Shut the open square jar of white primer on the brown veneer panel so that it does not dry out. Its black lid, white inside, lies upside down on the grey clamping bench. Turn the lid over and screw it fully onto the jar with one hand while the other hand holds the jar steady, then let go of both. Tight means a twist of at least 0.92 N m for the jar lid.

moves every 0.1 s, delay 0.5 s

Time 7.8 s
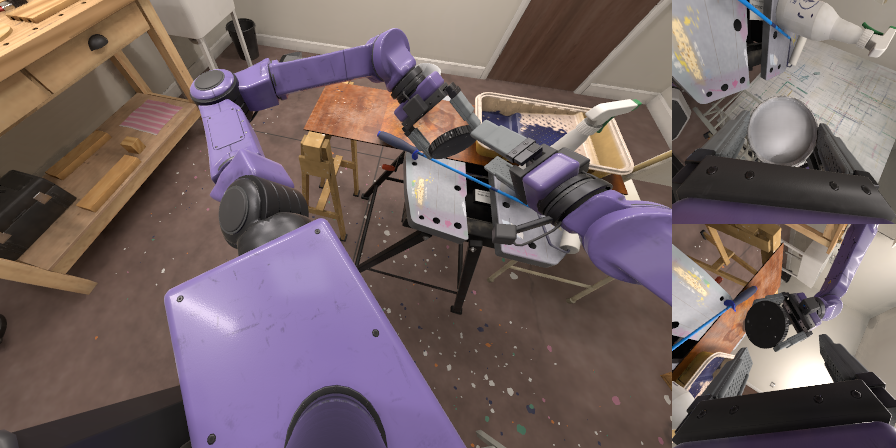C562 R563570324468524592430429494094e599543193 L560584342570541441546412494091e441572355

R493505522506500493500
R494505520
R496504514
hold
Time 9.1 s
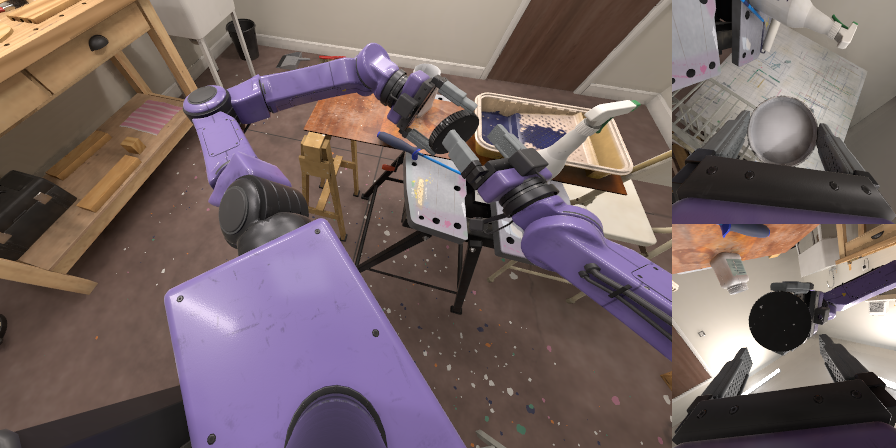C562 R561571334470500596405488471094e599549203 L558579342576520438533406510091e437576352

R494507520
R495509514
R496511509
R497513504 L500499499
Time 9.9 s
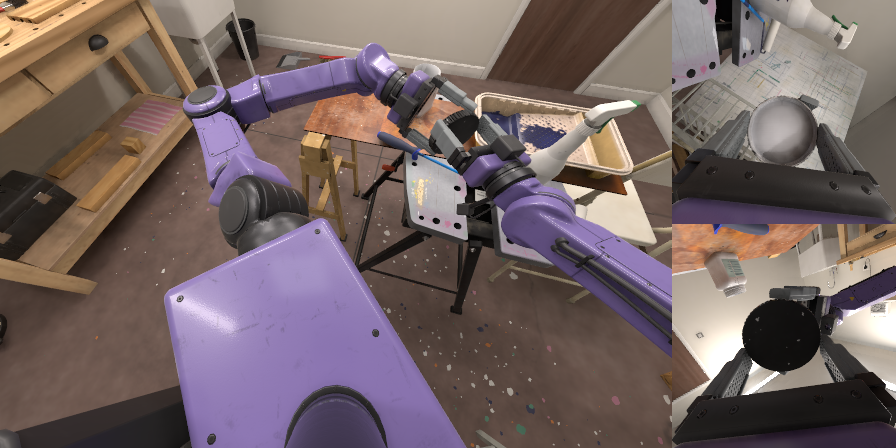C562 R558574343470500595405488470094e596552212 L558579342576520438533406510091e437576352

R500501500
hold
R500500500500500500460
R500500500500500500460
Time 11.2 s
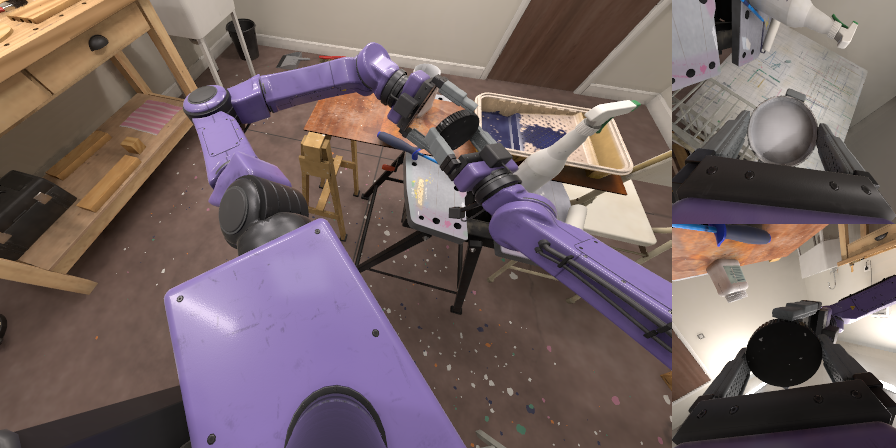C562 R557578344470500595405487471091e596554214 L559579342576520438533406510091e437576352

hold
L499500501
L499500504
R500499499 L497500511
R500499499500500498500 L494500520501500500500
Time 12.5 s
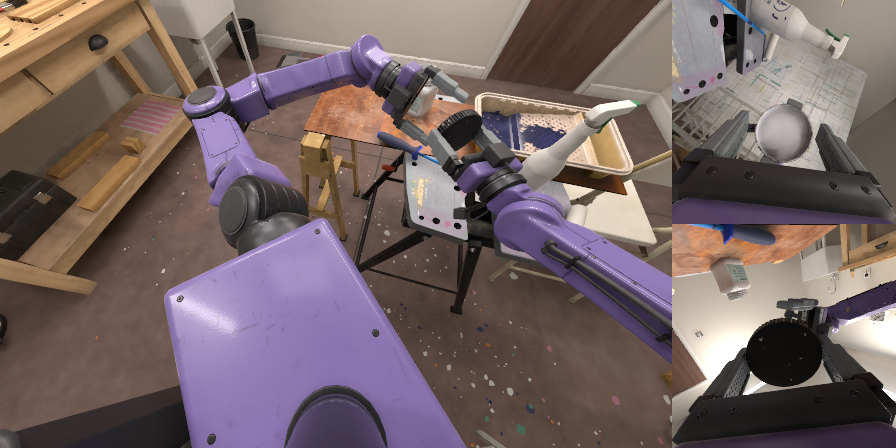C562 R558578342471503596405494471091e596550213 L556579352577523441533406506094e437576352

R522483467494485455500 L499505541533488504500
R518483467494481454500 L497504543535488504500
R517483468493479454500 L496504545536488504500
R517485470493476455500 L496503545536487504500
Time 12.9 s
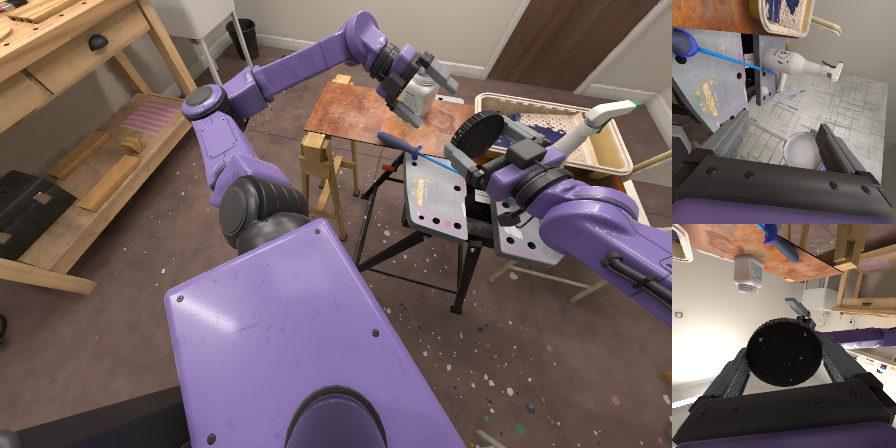C562 R563572333470520593413534464091e598544202 L555581366581542459537409480094e437576352

R517486472492474456500e498492499 L497502544536487504500
R515489475492471458500e497492505 L496500544536487504500
R513490477491469460500e495489509 L496500544536488504500e500506499
R511492480490466462500e494487513 L496500543536488504500e500507501
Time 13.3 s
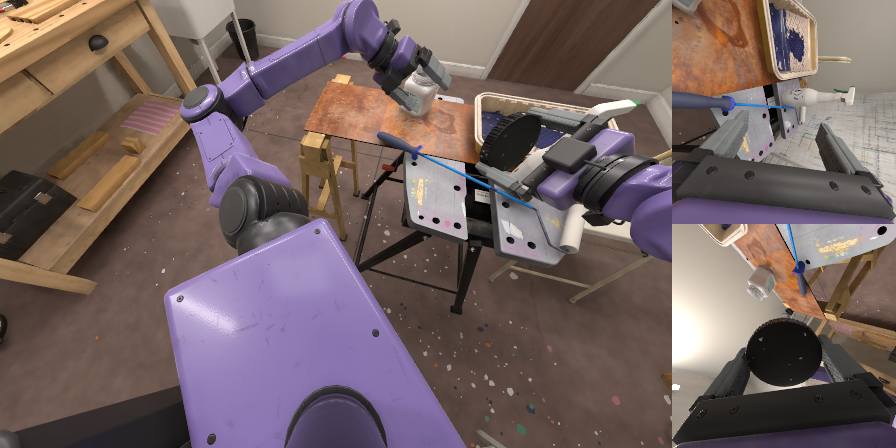C562 R570566322473542587449570450091e602551193 L554583380582556490545425452094e436576352

R509493483490465464500e493488517 L497500542535488503500
R507496486489463466500 L499504540531489503500
R506497488489462469500 L502509536527491503500
R504499491489463473500 L506515529520494502500
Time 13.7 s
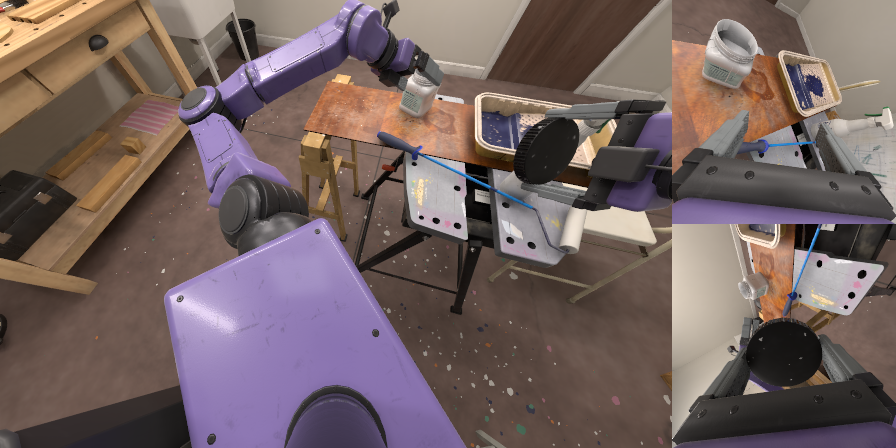C562 R576562312477563574507577437091e602548191 L552584396578556527557453433094e435576351

R503500494490467477500 L508519523513497501500
R502501496492475483500 L509519515
R501501497495483489500 L507515509
L504508504501499500500
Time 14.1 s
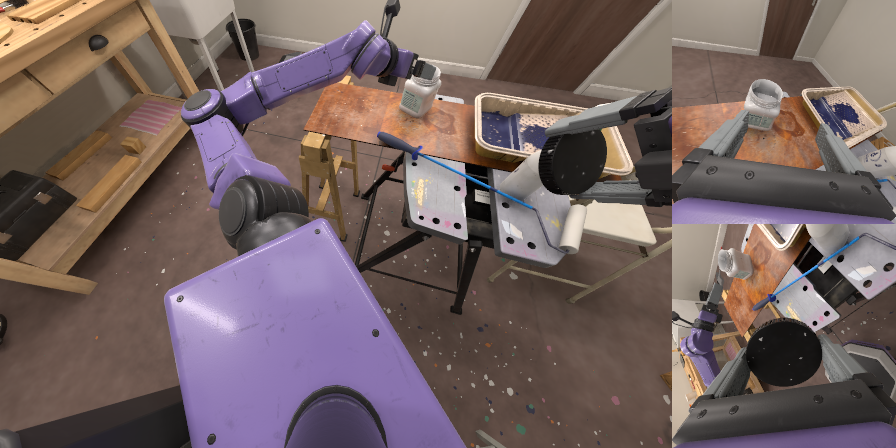C562 R580559305482580557563554444091e600544196 L551584411570542558569485429094e435578351

R500500499499497498500
hold
hold
L500501500
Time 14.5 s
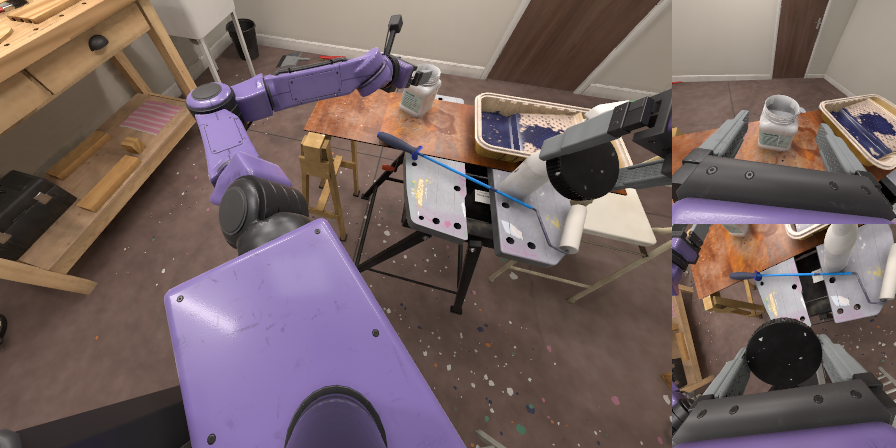C562 R581559303487591540593525472091e596541203 L554590420566531569572500431094e439575353

R500505500e501508502 L500505500e500506500
R500513500e501517502 L500513500e500514500
R500523500e501524501 L500522500e499521500
R500528500e501527499 L500529500e500525500
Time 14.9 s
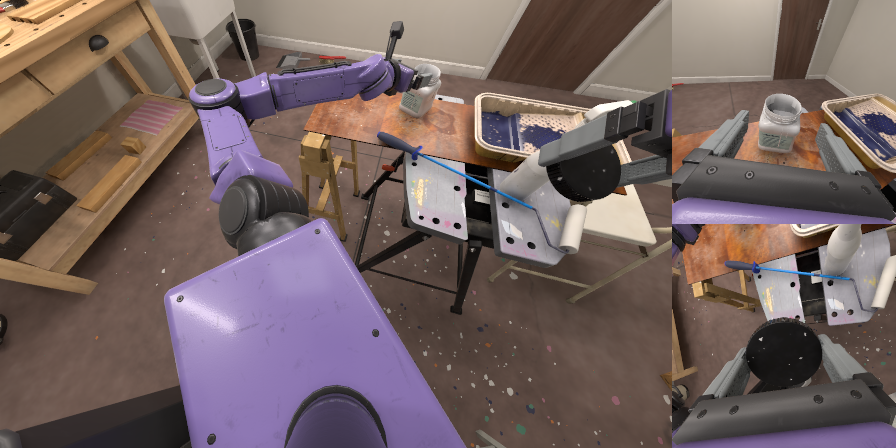C562 R581559302489592537596520479091e595540205 L555592422565531570573500432094e440574354

R500530500e501528499 L500531500e500526500
R500528499e501527499 L500528499e500526500
R500521499e499524501 L500521499e500525500
R500512500e498515501 Le500518500
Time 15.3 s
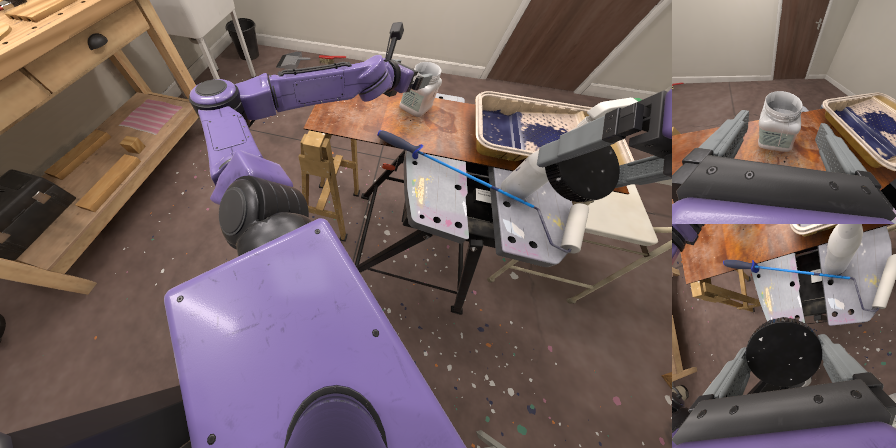C562 R581560302489592537596520479091e596540205 L555592422565531570573500432094e440573354

L500504500
hold
hold
R500500499
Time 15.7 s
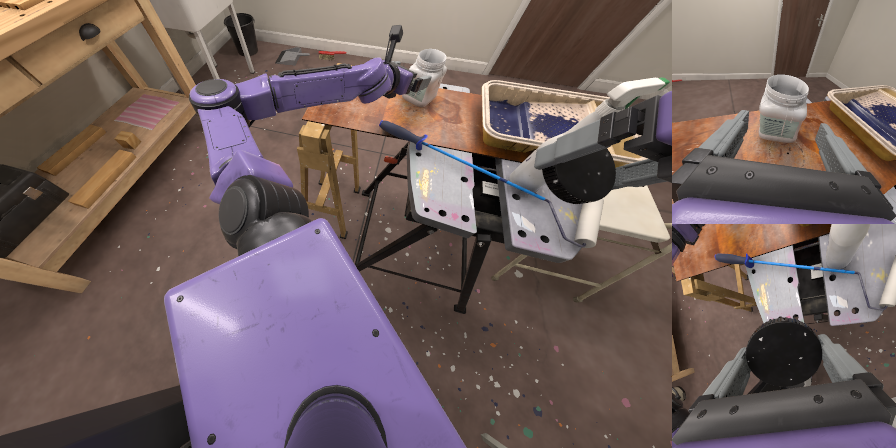C562 R581561302489592537596520479091e596541205 L555593421565531570573500432094e440574354

hold
hold
L502501503
L506503506
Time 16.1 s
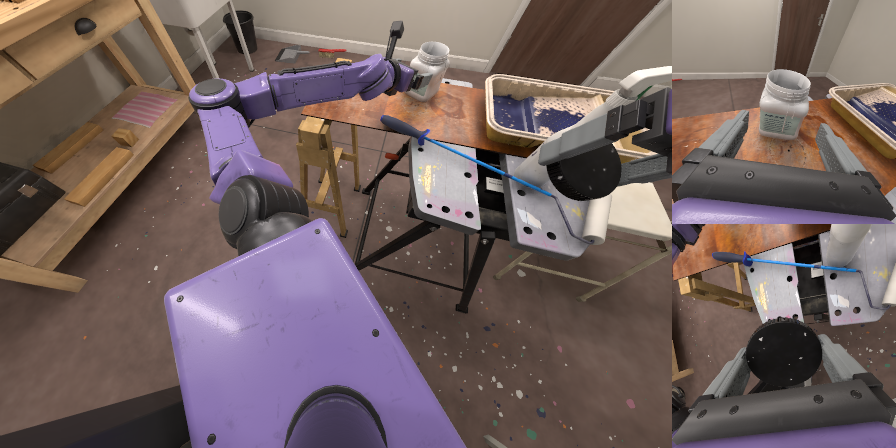C562 R581559302489592537596520479091e595540205 L555592422565531570573500432094e440574354

L512506512500501500500
L517509517
L518512519
L518513519
L516514516
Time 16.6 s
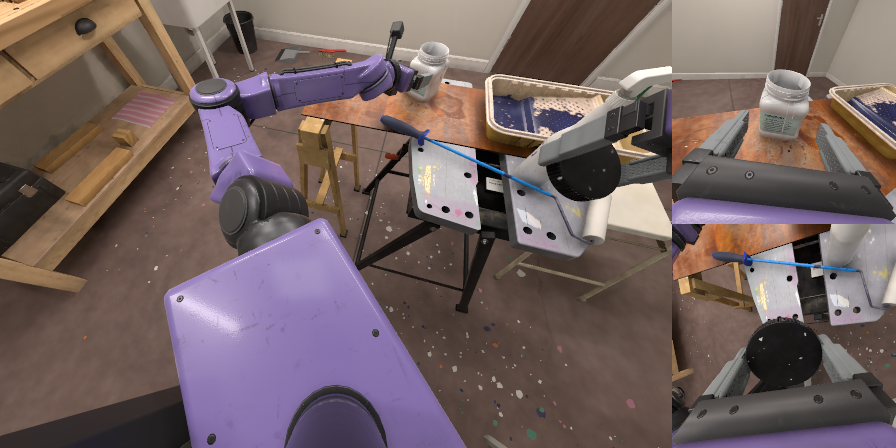C562 R581559302489592537596520479091e595540205 L555592423565531570573500432094e441573355

L513512514
L511511512
L510510511
L510510510
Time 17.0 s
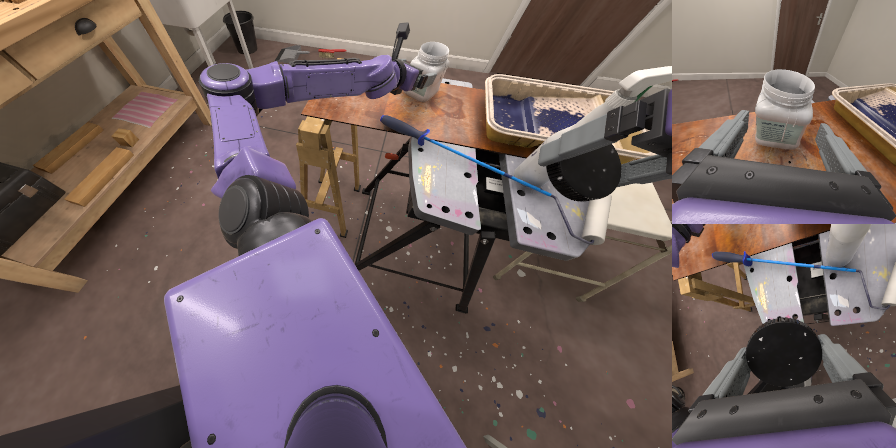C562 R581559302489592537596520479091e595540205 L560596428566531569572500431094e446569357

L510509509
L509509509
L508509509
L506508507
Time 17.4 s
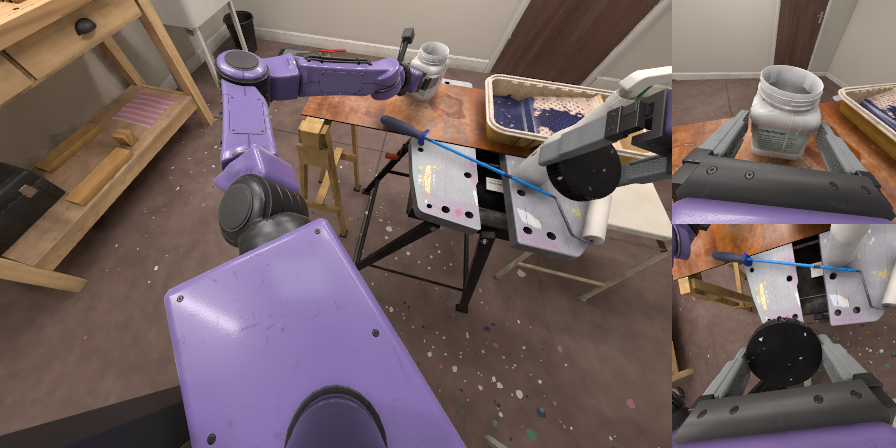C562 R581559302489592537596520479091e595540205 L566600434566531569572500431094e456564360

L505505505
hold
hold
L500500500500500500460
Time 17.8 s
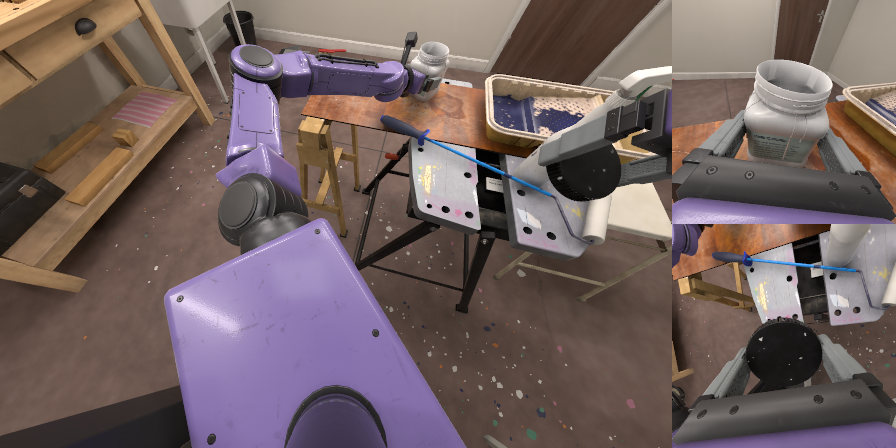C562 R581559302489592537596520479091e595540205 L569603437566531569572500431094e460563361

L500500500500500500490
L500500500500500500490
L500500500500500500490
hold
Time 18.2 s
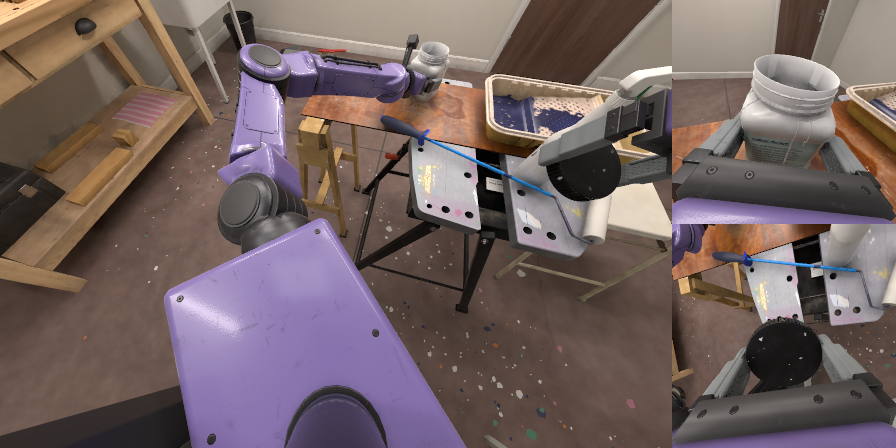C562 R581559302489592537596520479091e595540205 L570605438566531569572500431094e464563362

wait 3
R500500499499496498500 L501498500
R500500499497491496500 L501496500
R501500498494482492500 L501491499
R501501497491474489500 L501486497500501500500
R500501495488465487500 L501478492500502499500
R500501494486460486500e483496529 L501475486501504499500
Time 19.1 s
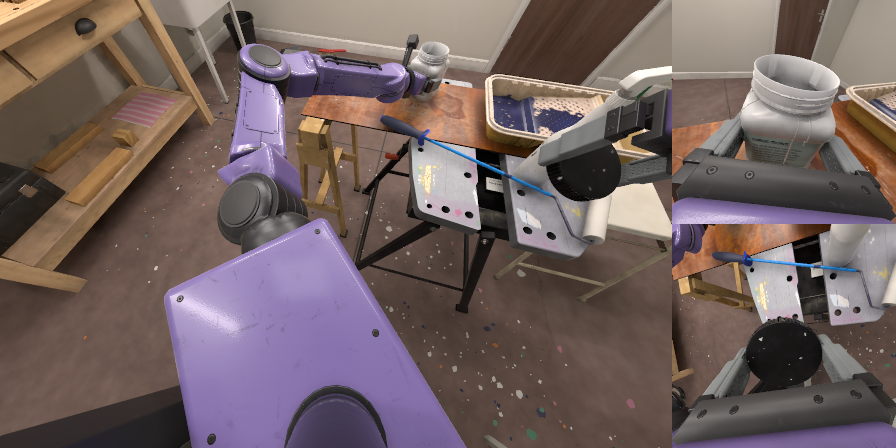C562 R581559302489593536596519480091e595540205 L570605438566531569572500431093e464563362

R500500494486458487500 L502471477501506499500
R501500495486461489500 L503473469501509499500
R501499496488469492500 L505475459501512499500
R501499496491477495500 L506479451501514499500
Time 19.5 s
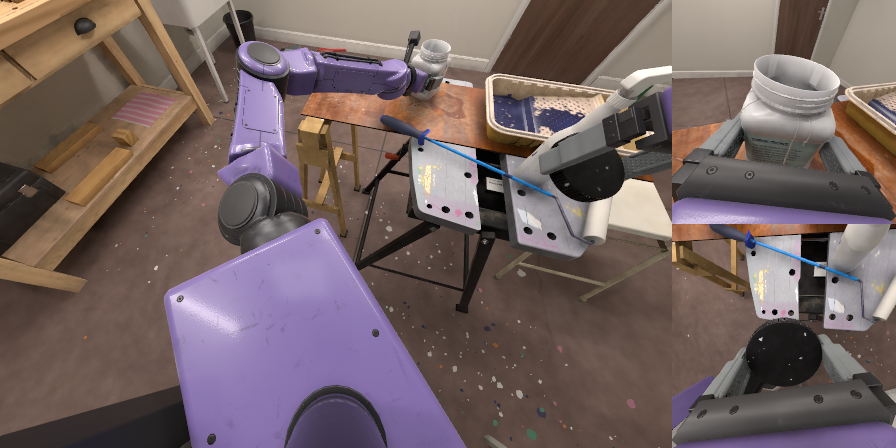C562 R581559301491596527600509501091e593539208 L570603437566532568572500431093e463562361

R500500497495487497500 L507483444501516499500e475516495
L508486439501517499500e477519494
L508490436501518499500
L507492435501519499500
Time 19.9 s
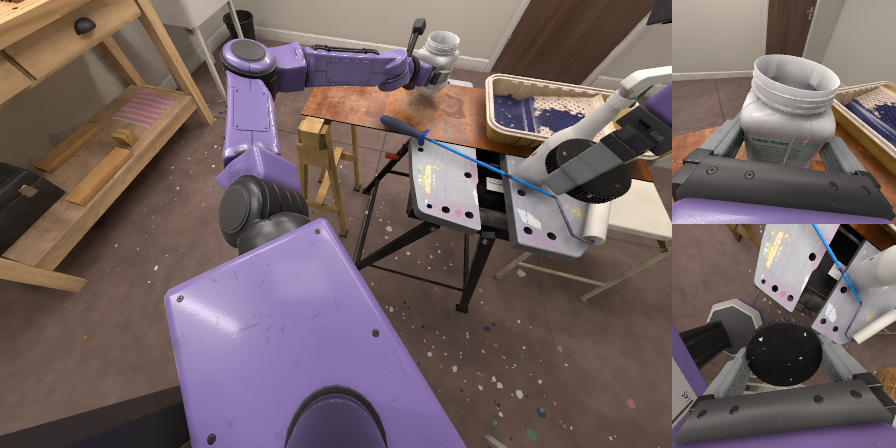C562 R582560300498600505586500551091e586537220 L571594428572532561565500424093e456561359

R500499499500500500500 L507494435501519499500
L507495434501519498500
L507497434501519498500
L506497434500519499500
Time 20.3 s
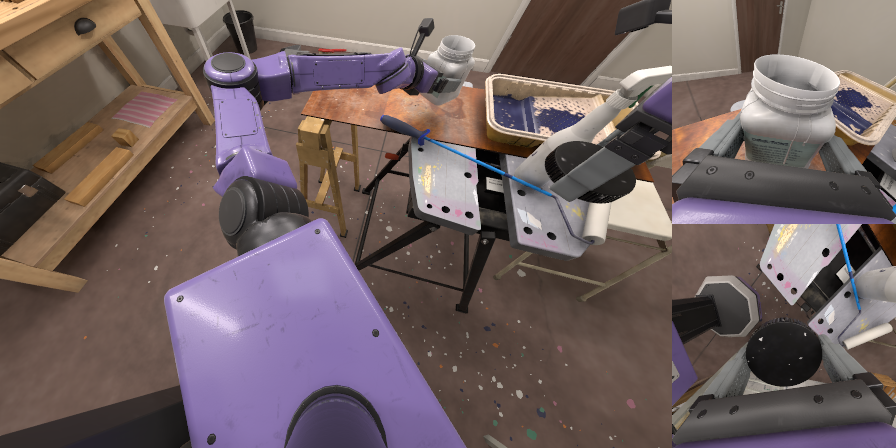C562 R582560300500600500579500561091e584536222 L574590410581532548551500414093e450565358

L506497434500519499500
L505497434500518499500
L505497434501518498500
R499500499 L505497434501518499500
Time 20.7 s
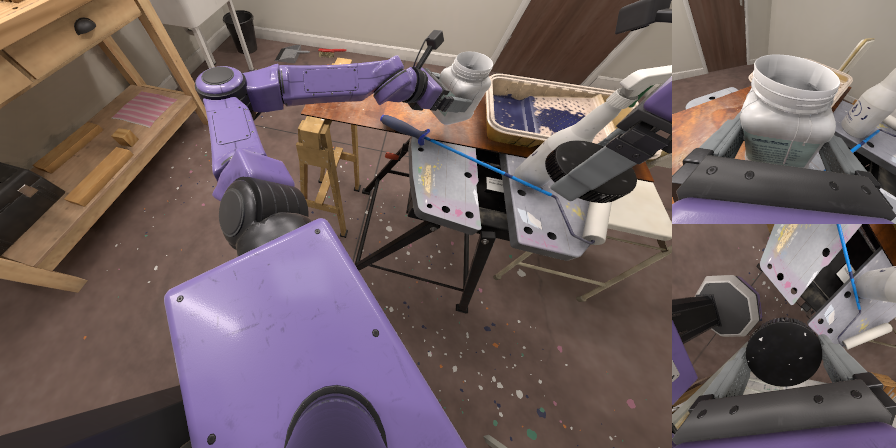C562 R582560300500600500579500561091e583536222 L577589385591532526528500404093e444571356

R500502499 L505497434500519499500
R501504500 L504498433500519499500
R502507500 L504498434500519499500
R502508501 L503498434500518499500
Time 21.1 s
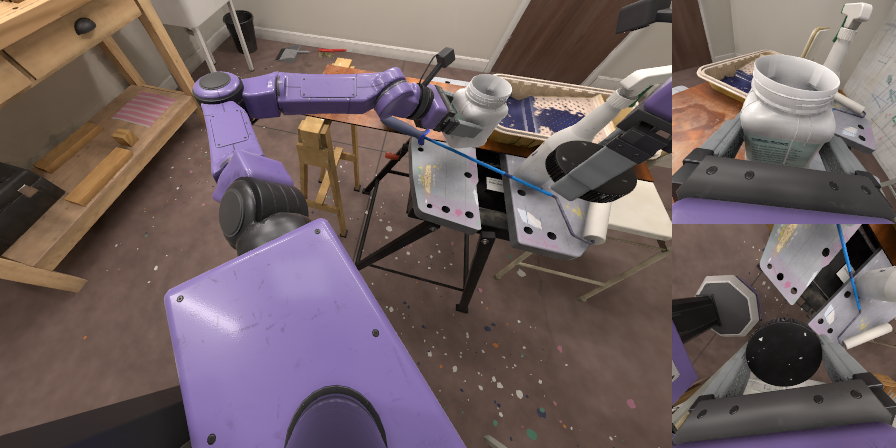C562 R582560300500600500579500561091e583536222 L579589362595532505506500400093e443572355

R503509501 L503498435500518499500
R503510501 L503498436500518499500
R502509501 L503498441500517499500
R502508501 L502498446500515499500
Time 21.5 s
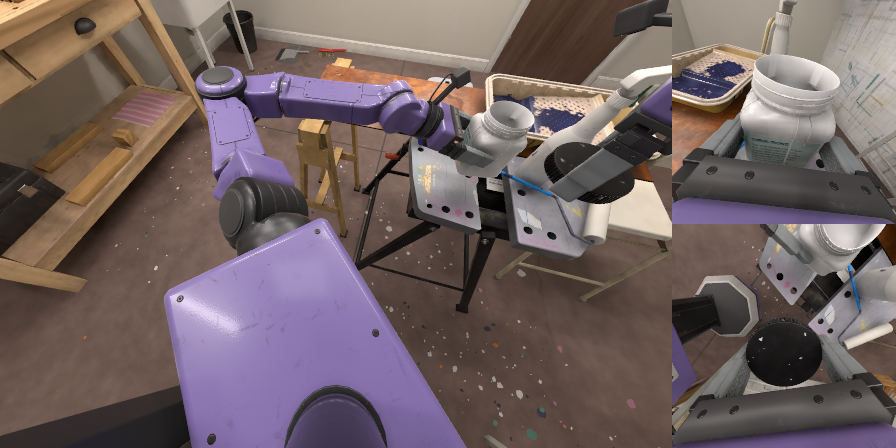C562 R582561300500600500579500561091e584537222 L580589339593532484483500401093e445569357

R502506501 L501498455500512499500
L500498464500510499500
R500501500 L500498474500507499500
L500498483499505499500
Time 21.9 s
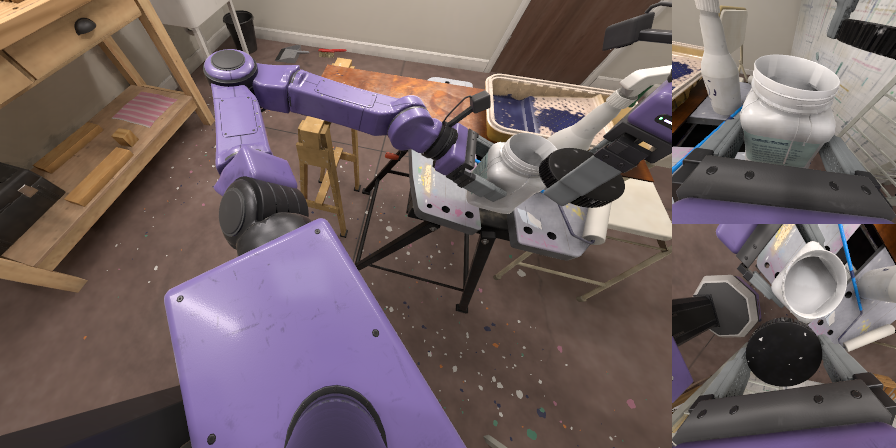C562 R583564300500600500579500561091e585540222 L582589318588532464462500407093e453562359

L500498490
hold
hold
hold
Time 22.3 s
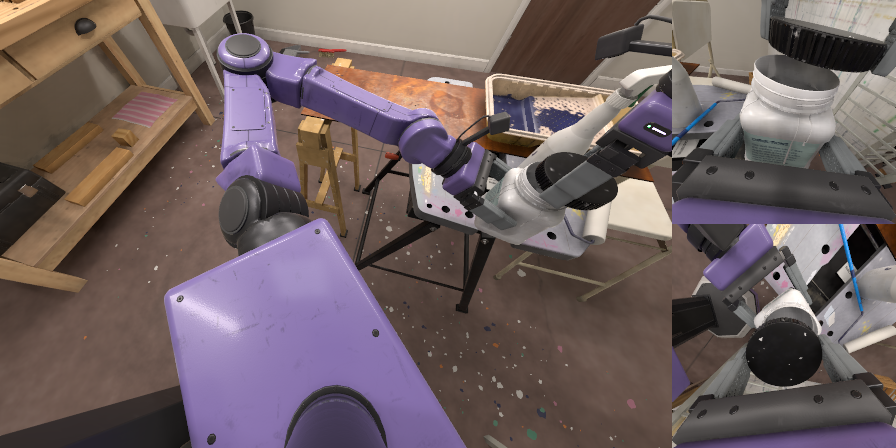C562 R584566301500600500579500561091e586541222 L582589305583532454451500413093e459559360

hold
hold
hold
R499499499 L499497499500500498500
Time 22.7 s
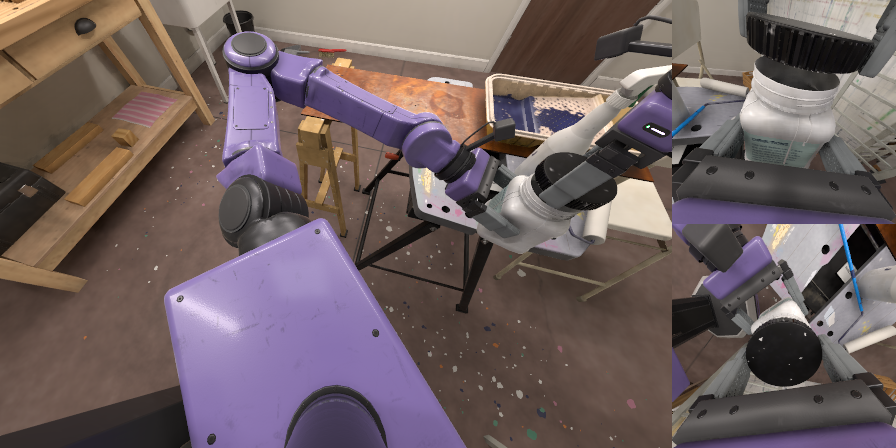C562 R584566301500600500579500561091e586541222 L583589302581532451449500414093e461558360

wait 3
R500501499
R500503499
R499504499
R499505500
R499505500
R499506500
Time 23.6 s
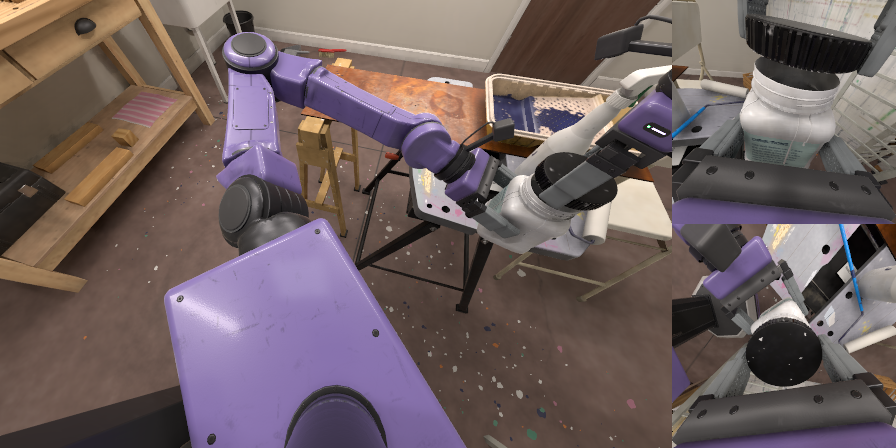C562 R584566301500600500579500561091e586541222 L582589302582531451449500414093e461559360

R500506500
R500506499
R500505499
R499505499e504507500
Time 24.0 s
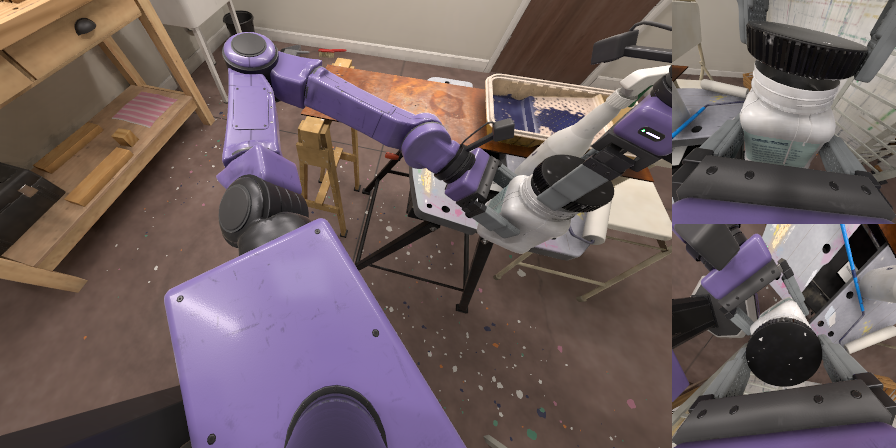C562 R584568301500600500579500561091e587542222 L582589302582531451449500414093e461559360

R499505500
R499506500
R500506499 L499499499
R500506499
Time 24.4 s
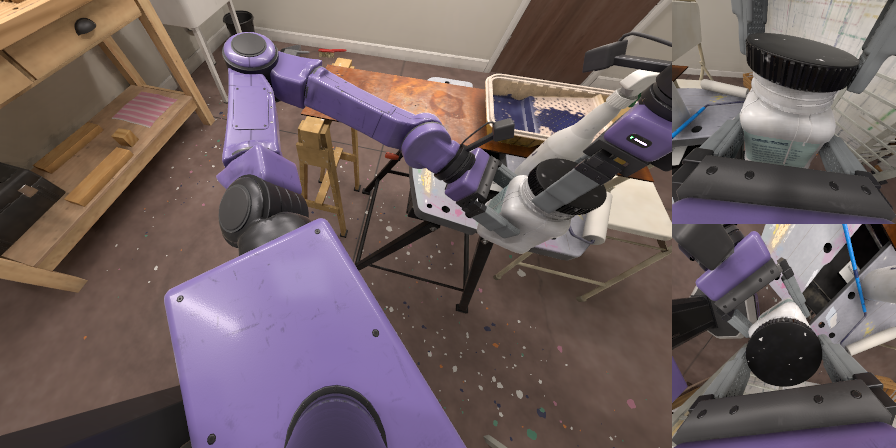C562 R584570301500600500579500561091e587543222 L582589302582531451449500414093e461559360

R500504499
hold
hold
R499501500500506500500
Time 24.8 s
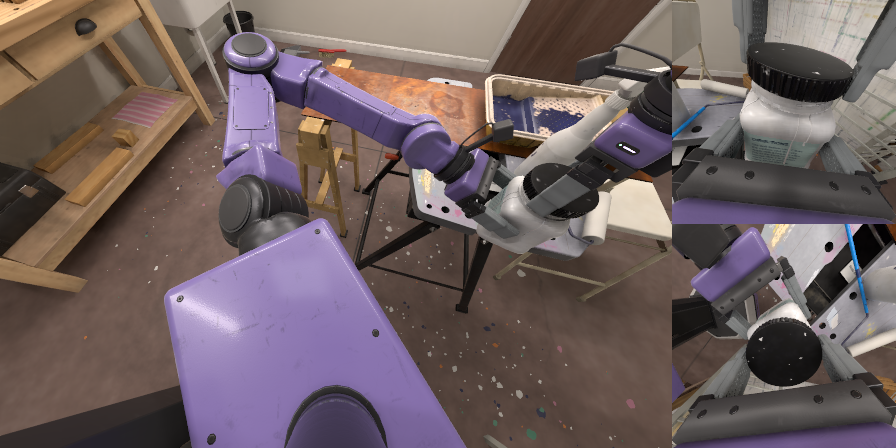C562 R584572301500600500579500561091e588545222 L582589302582531451449500414093e461559360

R499501499500513500500
R500502500500523500500
R500502500500531500500
R500502500500540500500
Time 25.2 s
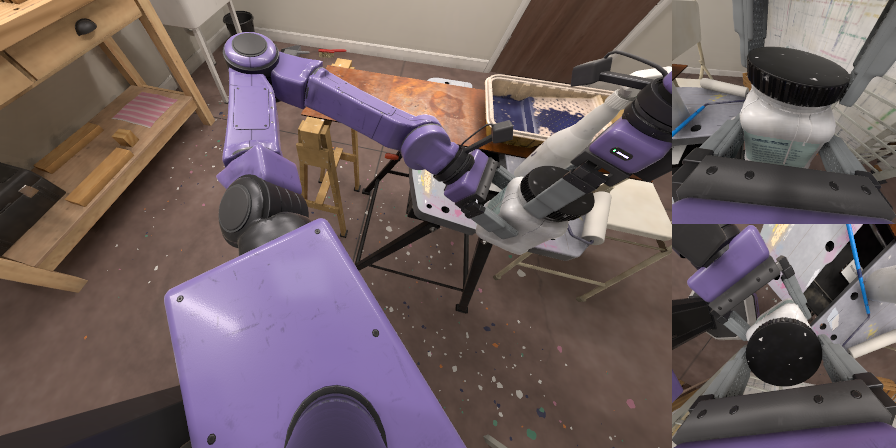C562 R584574301500600500579500561091e589546222 L582590302581531451449500414093e461559360

R500501500500548500500e495485496
R500501499500554500500
R500501499500557500500
R500502499500558499500 L499496499499500499500
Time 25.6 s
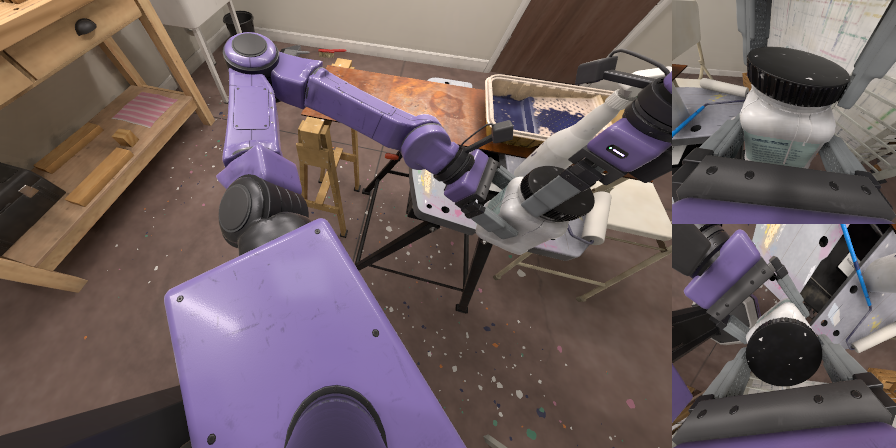C562 R584574301500600500587500550091e589545221 L582590302581532451448500414093e461559360

R500502500500558499500e491482497
R500502500499558499500
R501502500500558499500
R501502499500558499500
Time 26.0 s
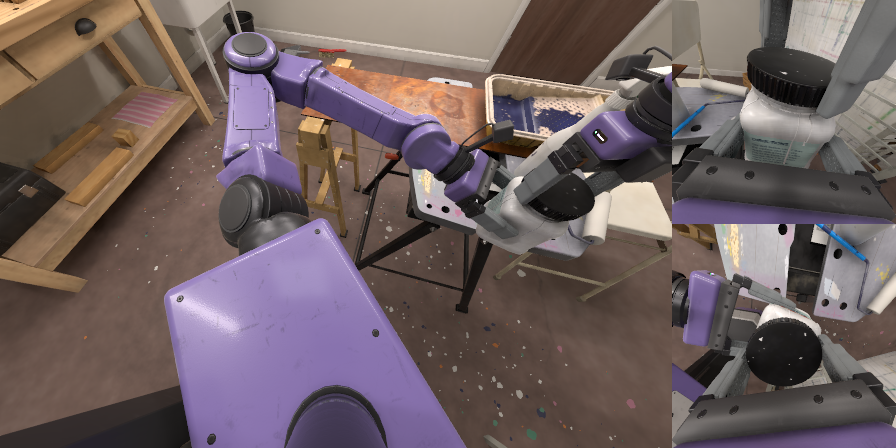C562 R584573301499600500600501499091e587539219 L582589302581532451448500414093e461559360

R500502499500558499500e488483497
R500502499500558499500 L499497499
R500502499500558499500
R500502499500558499500
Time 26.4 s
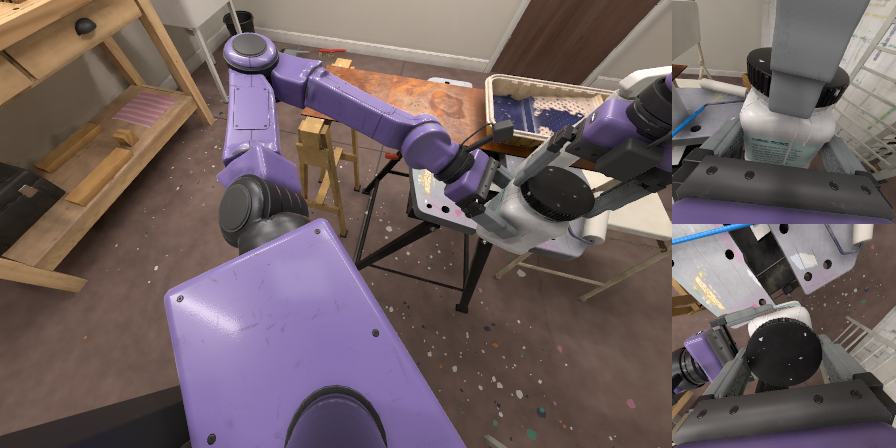C562 R584574301499600500570500429091e583531218 L582589302581531451448500414093e461559360

R500502499500558499500
R499502499499558499500e483487501
R499502499499559499500
R499502499499559499500
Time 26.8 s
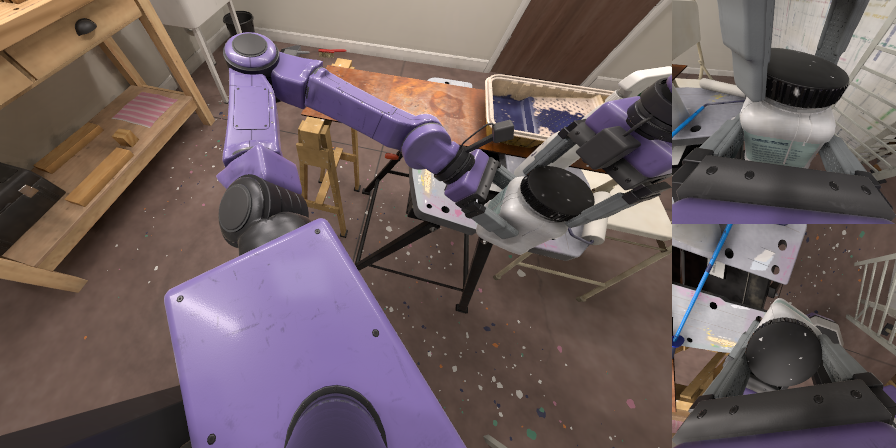C562 R584574301499600500508500400091e578525217 L582590302581531451448500414093e461559361

R499502499499558499500
R499501499500558499500
R499502499499558499500
R499502499499558499500e480492505
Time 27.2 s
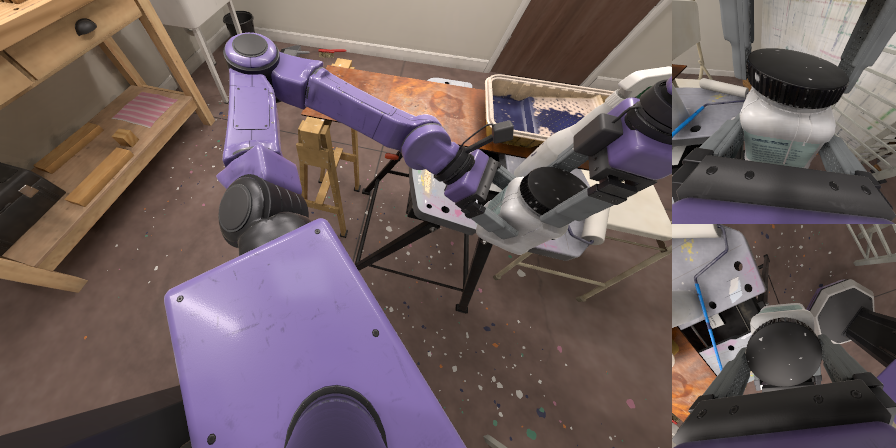C562 R584574300499600500442500419091e573520217 L582590302581531451448500414093e461559361

R499502500499558499500
R499502500499558499500e483495505
R499502500499558499500e487497504
R499502500499558499500e494499502 L499497500
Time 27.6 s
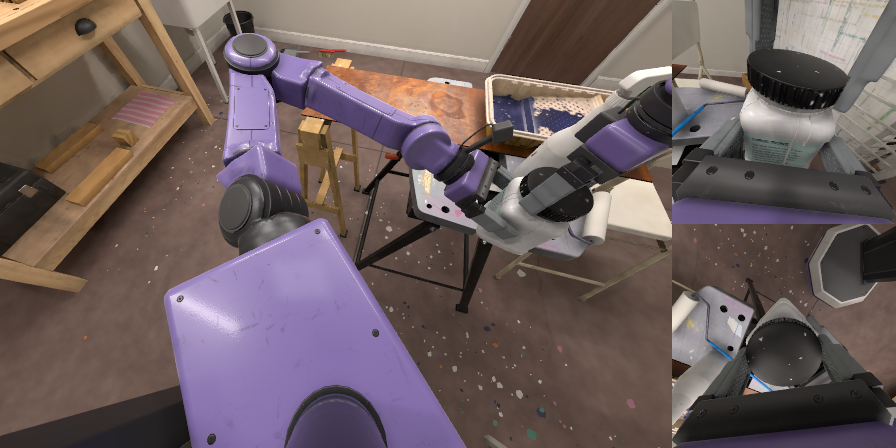C562 R584574300499600500406499467091e567517218 L582590301581531451448500414093e461559361

R499502500499558499500e498501501
R499502500500558499500e498500501
R499502500500558499500e498500501
R499502500500556500500e500501501
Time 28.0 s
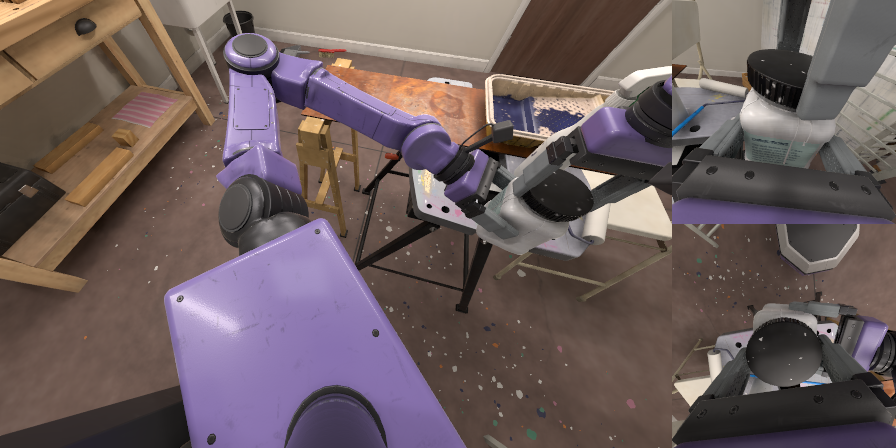C562 R584574300499600500407499536091e561514219 L582589301581531451448500414093e461559360

R499502500499552500500e499501502
R500502500499542500500e500501501
R500502500499531499500e502501500
R499502499500523499500
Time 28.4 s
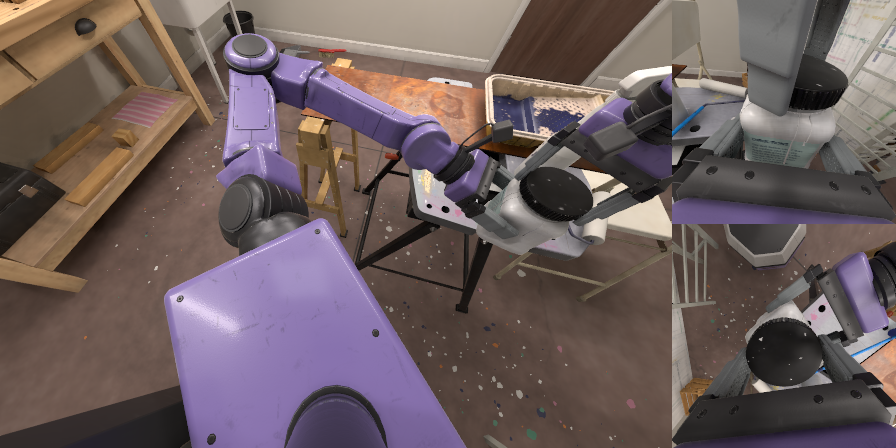C562 R584574300500600500459499591091e559514220 L582589302581531451448500414093e461559360

R499502499500518499500
R499501499500516500500
R499502500499515500500e500502502
R500502500499515500500e503502501
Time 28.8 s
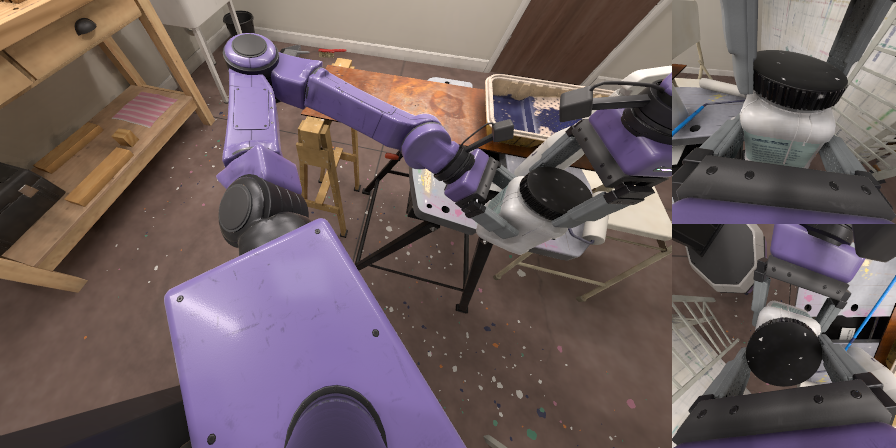C562 R584574301499600500512500599091e559514220 L582589302581531451448499414093e461559360

R500502500499515500500
R500502500500516499500
R499502500500516499500
R499502500500516499500
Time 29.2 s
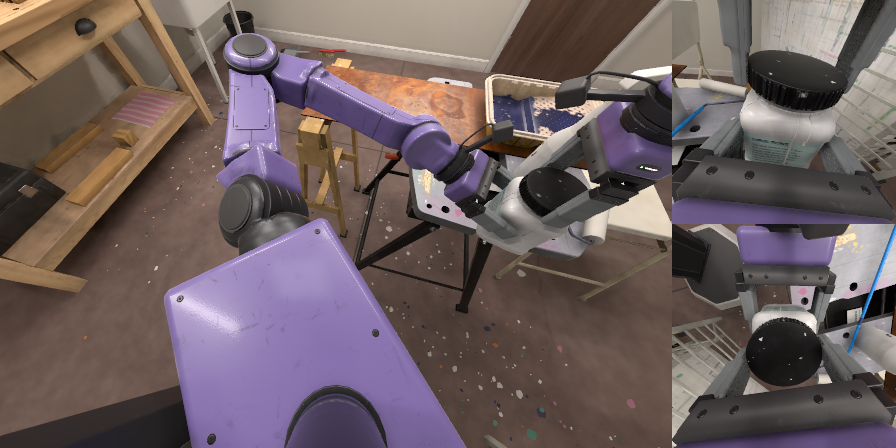C562 R584574301500600501535500594091e559514220 L582589301581531451448500415093e461559361

R499502501500517499500
R500502501500517499500
R500502501501516499500
hold
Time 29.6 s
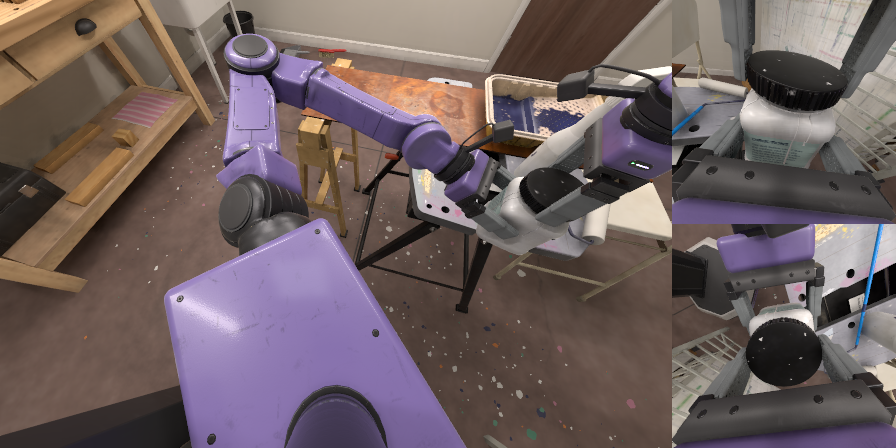C562 R584574301499600500551500586091e559514220 L582590301581531450448499415093e461559361

hold
R500502502501506499500
hold
hold
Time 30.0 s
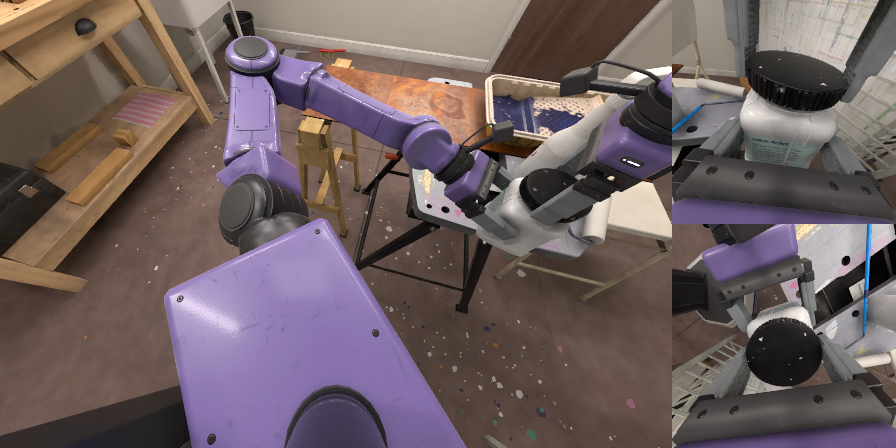C562 R584574300499600499563501577091e558514221 L582589301580531449447499415093e461560361

R500502503501505499510
hold
hold
R499497500
R499493499e502500497
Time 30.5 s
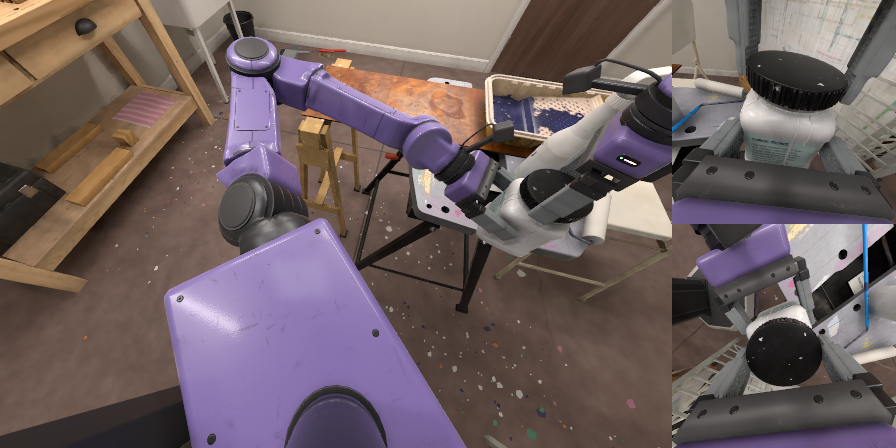C562 R584574300499600499568501573091e557513221 L582589301580531449446498416093e461560361

R499487499 L499498499
R500481500501500500500 L499498502499499499500
R500479500504498498500 L499498509499497499500
R499479501507497496500 L498499519499494500500
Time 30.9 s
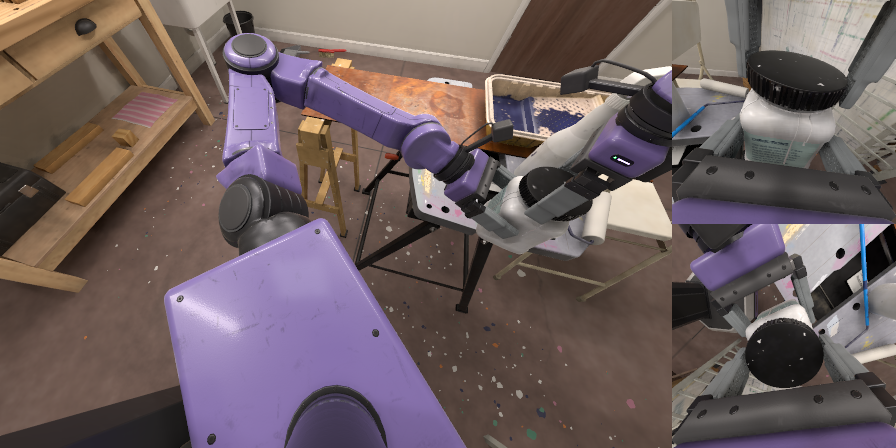C562 R584575301500600499570501571094e557514222 L582589302581531451448500414093e461559360

R498481501510495494500 L498500535499490501500
R497484502513493493500 L497498549499486500500
R498487503515491491500 L496498560500483499500
R498488504516491491500 L496498568500480499500
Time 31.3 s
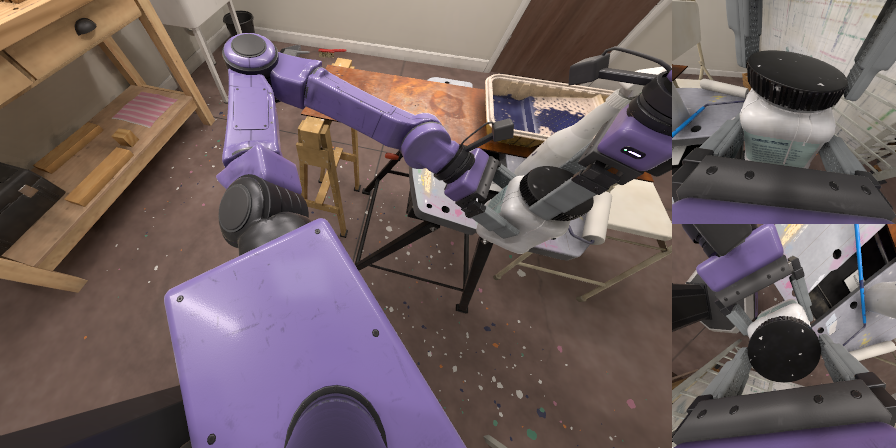C562 R584571301500600500571500571094e557513221 L582589302582531451449500414093e461559360

R498488503516491491500 L495498573500479499500
R498488503516491491500e499488470 L495498575499478499500
R498488503515492491500e506491470 L494498576499478499500
R498489503514492492500e511495472 L494498576500478499500
